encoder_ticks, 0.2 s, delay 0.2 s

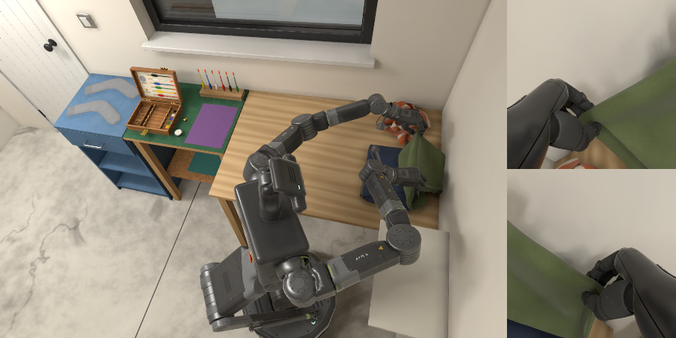R joints 99 1 -102 85 35 -92 112, 593 57 156, 43 -5 -90, 84 -33 42, 3, tips 17 42 122, 23 60 125, 4 60 125, -13 54 121, -28 56 109. L joints 71 38 -48 61 86 -46 -29, 718 256 155, 35 -24 -91, -75 50 -42, 2, tips 17 -43 122, 21 -62 126, 3 -59 125, -12 -53 122, -28 -55 109. Torso joints 249. Base. Camera -21 -485 1401, 3 55 -83, 95 -28 -15
3176,2055,883,3018,2442,999,3317,3,17,42,122,23,60,125,4,60,125,-13,54,121,-28,56,109,2856,2481,1503,2744,3031,1528,1716,2,17,-43,122,21,-62,126,3,-59,125,-12,-53,122,-28,-55,109,249,0,0,2048

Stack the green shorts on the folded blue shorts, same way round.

3151,2030,872,3040,2427,963,3356,0,19,69,108,20,42,118,4,50,121,-13,54,121,-28,57,109,2796,2535,1517,2818,3041,1549,1723,0,20,-70,108,20,-40,118,4,-49,121,-12,-53,122,-28,-55,109,248,0,0,2048
